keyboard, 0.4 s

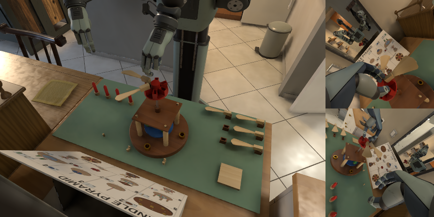R -249 344 589, 0 100 0, 24 0 -97, 31, tips 13 18 105, 20 61 105, 5 61 105, -9 34 56. L -41 352 467, -8 100 1, 43 2 90, 19, tips 12 -24 104, 20 -55 105, 5 -55 105, -8 -34 55. Base. Camera 646, -2 75 66, 100 2 0

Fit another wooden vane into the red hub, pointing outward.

R> d1 L> d89 f30 w42 q1 l1 z2 thumb 0 1 0 index 0 -1 0 middle 0 -1 0
